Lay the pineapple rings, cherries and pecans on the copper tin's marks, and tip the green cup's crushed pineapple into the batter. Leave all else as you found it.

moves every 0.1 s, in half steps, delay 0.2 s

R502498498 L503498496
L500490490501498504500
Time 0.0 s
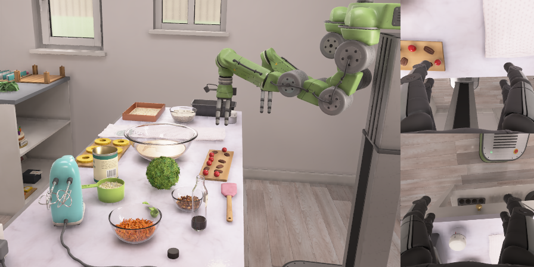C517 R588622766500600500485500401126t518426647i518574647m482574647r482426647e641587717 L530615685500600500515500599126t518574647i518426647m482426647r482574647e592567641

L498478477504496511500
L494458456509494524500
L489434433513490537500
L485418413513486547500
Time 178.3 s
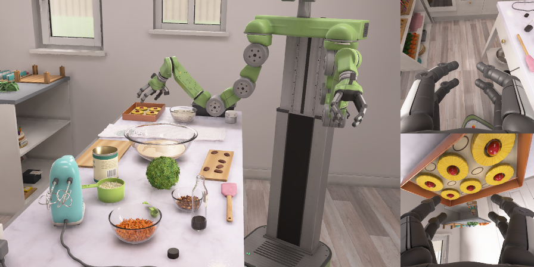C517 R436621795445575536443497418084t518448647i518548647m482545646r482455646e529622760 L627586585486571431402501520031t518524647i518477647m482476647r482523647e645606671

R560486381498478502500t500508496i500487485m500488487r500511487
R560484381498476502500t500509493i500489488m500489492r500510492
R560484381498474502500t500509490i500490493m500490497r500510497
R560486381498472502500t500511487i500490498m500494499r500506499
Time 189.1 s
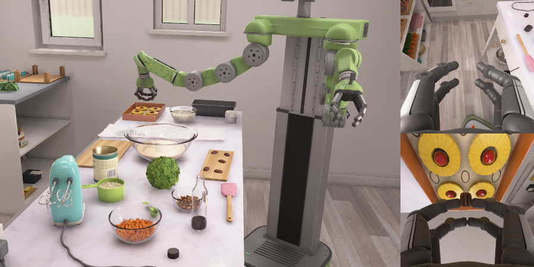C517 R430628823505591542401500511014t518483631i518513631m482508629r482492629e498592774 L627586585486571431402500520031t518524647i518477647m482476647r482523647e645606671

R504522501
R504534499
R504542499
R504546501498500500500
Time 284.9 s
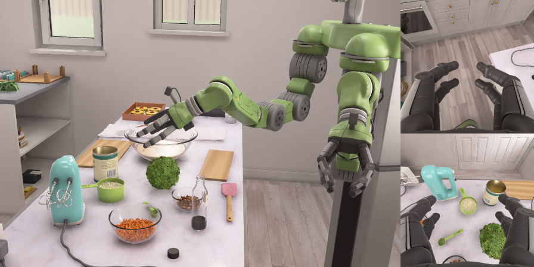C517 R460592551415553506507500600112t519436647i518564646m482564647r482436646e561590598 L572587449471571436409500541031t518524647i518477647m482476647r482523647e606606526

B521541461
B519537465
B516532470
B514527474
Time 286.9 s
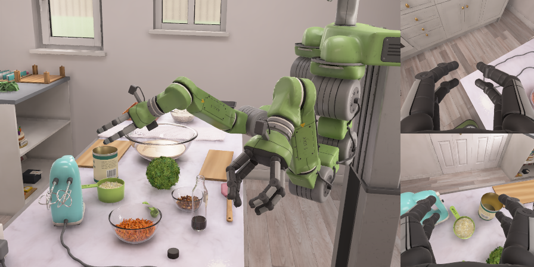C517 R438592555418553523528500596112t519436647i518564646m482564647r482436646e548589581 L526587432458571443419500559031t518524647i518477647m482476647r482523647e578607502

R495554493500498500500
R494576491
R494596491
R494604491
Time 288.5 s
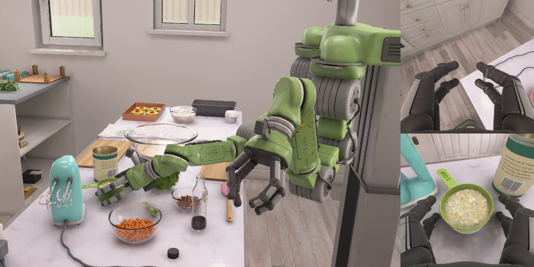C517 R436641552418553522526500597112t519436647i518564646m482564647r482436646e550604583 L526587432458571443419500559031t518524647i518477647m482476647r482523647e578607502

Rt500504500i500497500m500498500r500503500
Rt500509500i500491500m500492500r500509500
R504500503t500512500i500487500m500488500r500512500
Ri500487500m500488500r500512500
Rt500505500i500487500m500488500r500512500
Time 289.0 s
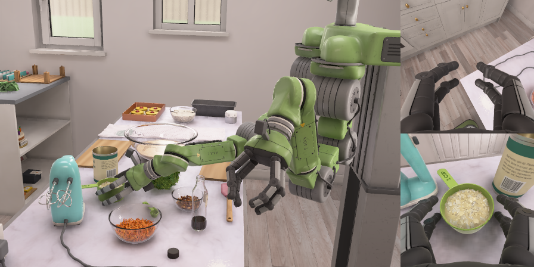C517 R436641552418553522526500597096t519445647i518556646m482557647r482444646e550604583 L526587432458571443419500559031t518524647i518477647m482476647r482523647e578607502

Rt500503500i500487500m500488500r500512500
Rt500504500i500495500m500489500r500505500
Rt500507500i500501500m500500499r500499500
Rt500498500i500496500m500497500r500504500
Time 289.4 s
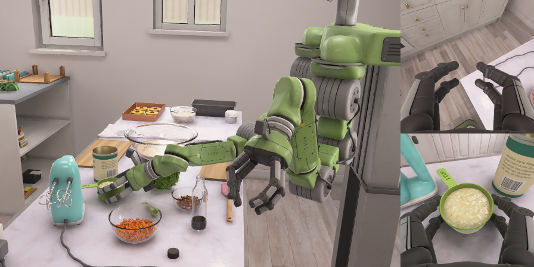C517 R436641552418553522526500597080t519450647i518546646m482545647r482453646e550604583 L526587432458571443419500559031t518524647i518477647m482476647r482523647e578607502

Rt500502501i500489500m500491500r500511500
Rt500505500i500482499m500484499r500516499
Rt500508500
Rt500510499i500482498m500483498r500519498
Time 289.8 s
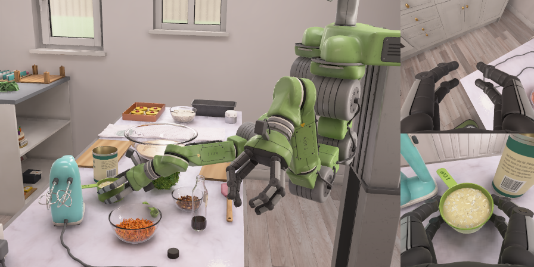C517 R436641552418553522526500597080t519450647i518545647m482544647r482453646e550604583 L526587432458571443419500559031t518524647i518477647m482476647r482523647e578607502

Ri500482498m500483498
Rt500510500
Rr500519499
hold
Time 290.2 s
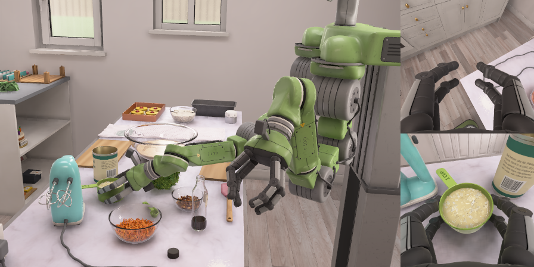C517 R436641552418553522526500597078t519451646i518545647m482544647r482453646e550604583 L526587432458571443419500559031t518524647i518477647m482476647r482523647e578607502

hold
hold
hold
hold
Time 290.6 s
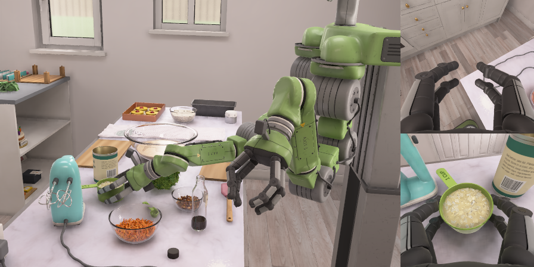C517 R436641552418553522526500597078t519450647i518545647m482544647r482453646e550604583 L526587432458571443419500559031t518524647i518477647m482476647r482523647e578607502

R502494500
R502488500
R504474503500504502500
R507456504500508502500
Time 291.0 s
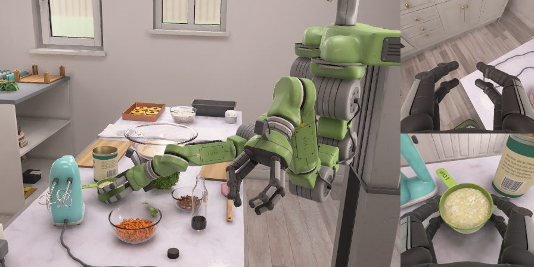C517 R436640552418554522526500597078t519451647i518545647m482544647r482453646e550604583 L526587432458571443419500559031t518524647i518477647m482476647r482523647e578607502

R509438504500510500500
R509424506500510500500
R509414508500508500500
R508412512500506500500
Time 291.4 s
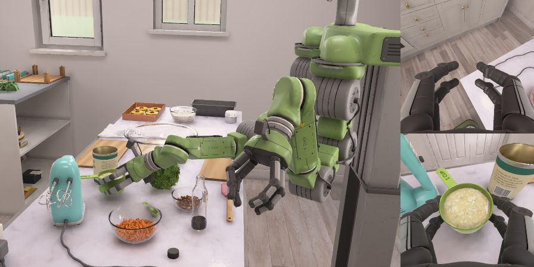C517 R437629553420553527532500595078t519451647i518545647m482544647r482453646e550601581 L526587432458571443419500559031t518524647i518477647m482476647r482523647e578606502

R513418525500504500500
R520428543500504500500
R530444563500504500500
R536456574502506502500
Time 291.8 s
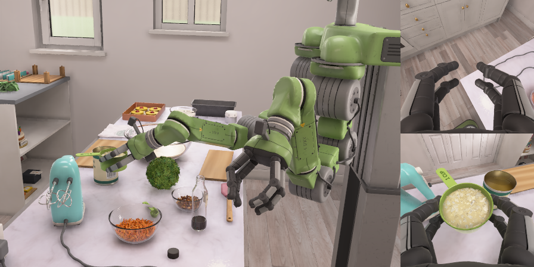C517 R439613558421554529535500594078t519451647i518545647m482544647r482453646e550598583 L526587432458571443419500559031t518524647i518477647m482476647r482523647e578607502

R541474583502506500500
R540482587500506500500
R542492588500506500500
R542496588502506500500
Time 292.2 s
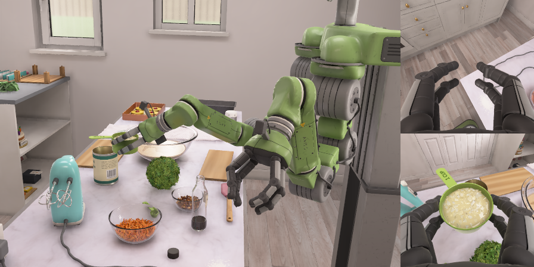C517 R447606574422553532538501593078t519451647i518545647m482544647r482453646e557604591 L526587432458571443419500559031t518524647i518477647m482476647r482523647e578606502

R541498590502506500500
R541496590500508500500
R543496590500508500500
R543498590500506500500
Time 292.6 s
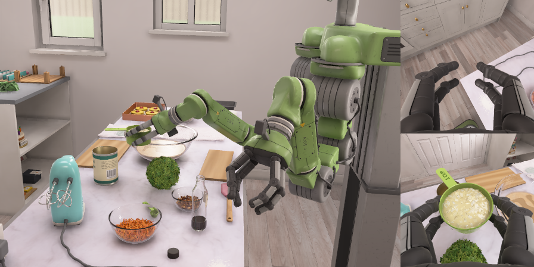C517 R455605592423553535541501591078t519451647i518545647m482544647r482453646e564610601 L526587432458571443419500559031t518524647i518477647m482476647r482523647e578606502

R543500590500506500500
R541500590502506500500
R540506585502506500500
R541516583500508500500
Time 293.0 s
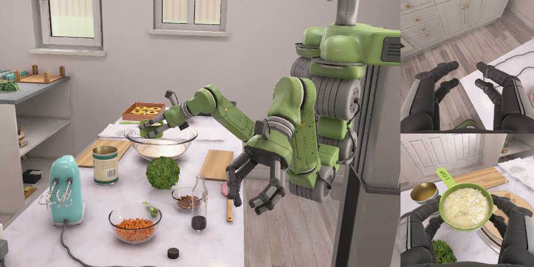C517 R464605610424553537544501590078t519451647i518545647m482544647r482453646e573614609 L526587432458571443419500559031t518524647i518477647m482476647r482523647e578607502

R538524577
R532528567500504500500
R523526547502504500500
R517516530
